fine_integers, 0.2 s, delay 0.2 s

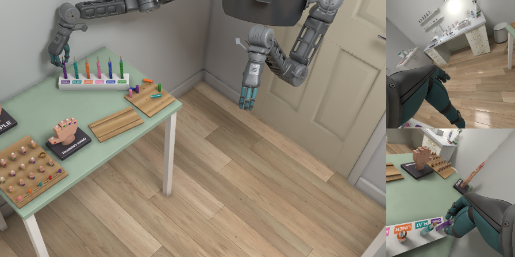R 288 -798 890, -9 4 -100, 90 -43 -10, 15, tips 15 32 124, 24 62 126, 6 62 125, -10 41 66. L 460 -3 1068, 0 0 -100, -100 0 0, 96, tips 15 12 123, 21 -106 124, 4 -106 125, -13 -107 122. Base. Camera 1718 -43 2301, -65 -7 -76, -19 98 7
28776,-79760,88998,-25846,-16363,820,1519,1503,3171,12438,2415,6194,12579,608,6185,12540,-985,4056,6579,45952,-326,106782,22206,-22212,3,9600,1505,1197,12309,2111,-10565,12424,396,-10618,12530,-1255,-10690,12154,0,0,0

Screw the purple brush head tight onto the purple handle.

28788,-79740,88983,-25823,-16324,862,612,1503,3671,12438,2415,5694,12579,608,5685,12540,-985,4064,6580,45957,-277,106811,22211,-22214,-7,9600,1504,1197,12309,2111,-10565,12424,396,-10618,12530,-1255,-10690,12154,13,20,-1
